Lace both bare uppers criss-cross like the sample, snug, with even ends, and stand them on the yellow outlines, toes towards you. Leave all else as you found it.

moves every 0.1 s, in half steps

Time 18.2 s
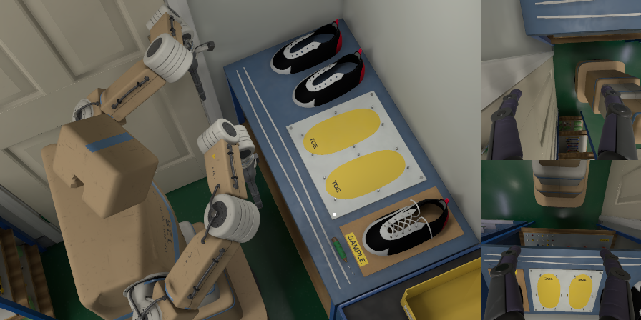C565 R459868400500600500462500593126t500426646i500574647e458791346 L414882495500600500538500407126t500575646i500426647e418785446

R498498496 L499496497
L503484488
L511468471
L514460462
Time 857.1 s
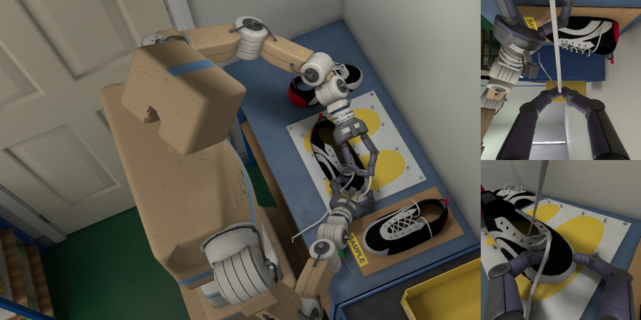C565 R534906411534546582589512456033t500475630i500524630e489850306 L538865403537540416591504542000t500506647i500494648e462819482

hold
hold
hold
hold
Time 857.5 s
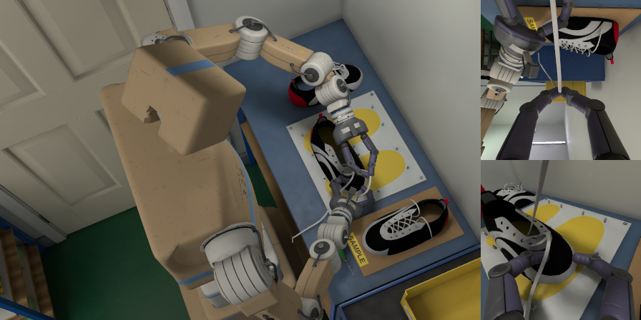C565 R534906411534546582589512456033t500475630i500524630e489850306 L538865403537540416591504542000t500506647i500494648e462819482

hold
hold
Rt500499501
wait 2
R498496499
R497496501
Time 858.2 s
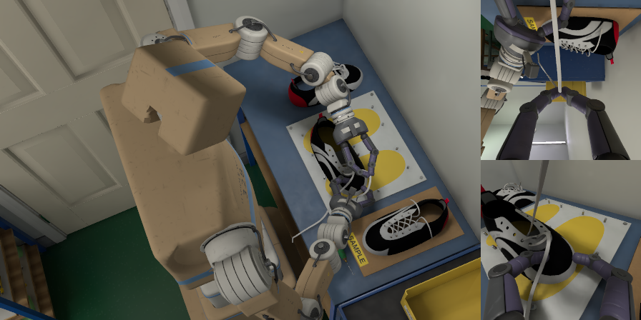C565 R534906411534546582589512456033t500474630i500524630e489850306 L538865403537540416591504542000t500506647i500494648e462819482

R497494505t500499501
R500490512500496500500
R502486515500494500500
R504486516500492500500t500500499
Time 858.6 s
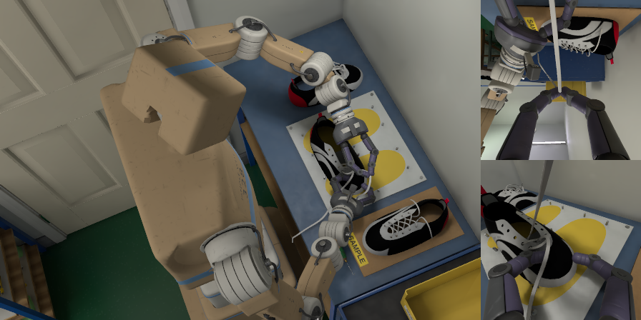C565 R534905413532546583590512458034t500474631i500524630e490850307 L538865403537540416591504542000t500506647i500494648e462819482

R502488515498490499500t500501499
R501490510
hold
hold
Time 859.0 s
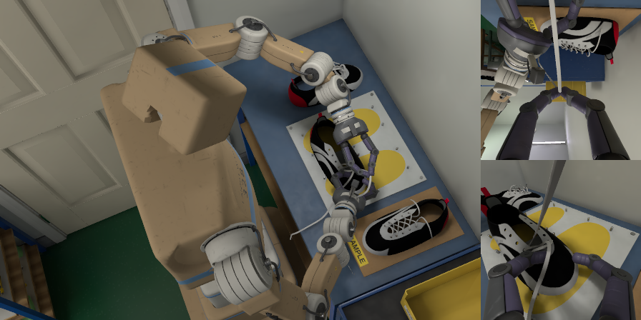C565 R535903415529547583592512462034t500474630i500524630e493849309 L538865403537540416591504542000t500506647i500494648e462819482

hold
hold
hold
R498502499
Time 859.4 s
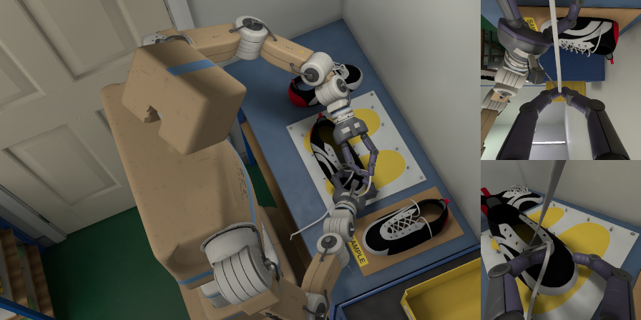C565 R535903415529547583592512462034t500474630i500524630e493849309 L538865403537540416591504542000t500506647i500494648e462819482

R498506499
R498506499
R498506499
hold
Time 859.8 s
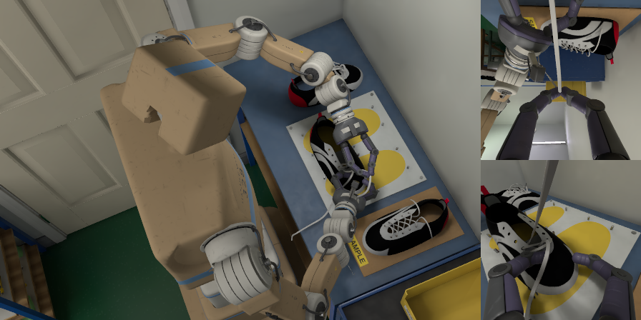C565 R535904415529546584592512462033t500475630i500524630e493849309 L538865403537540416591504542000t500506647i500494648e462819482

R498504499500500500500
hold
hold
Lt500484492i500523488
R497506498t500499501 L499494497t500477487i500532480
